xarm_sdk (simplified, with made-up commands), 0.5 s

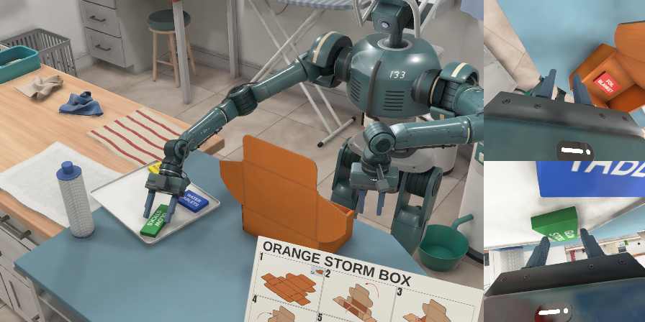R 749 -341 26, 73 25 -64, -32 95 1, 59. L 517 212 172, 0 -1 -100, 45 -89 1, 32. Base. Camera 1574 720 1086, -63 -55 -55, -64 77 -4
right.set_servo_cartesian([749.4, -341.1, 25.7, 179.3, 50.2, -161.7])
right.set_gripper_position(459)
left.set_servo_cartesian([517.4, 212.1, 171.8, 179.6, 0.0, 26.7])
left.set_gripper_position(249)
base.move(0.0, 0.0, 0.0)

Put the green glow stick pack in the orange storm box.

right.set_servo_cartesian([748.8, -340.3, 18.3, 179.5, 49.8, -161.6])
right.set_gripper_position(335)
left.set_servo_cartesian([517.3, 212.3, 171.9, 179.6, 0.0, 26.7])
base.move(-0.1, 0.0, 0.0)
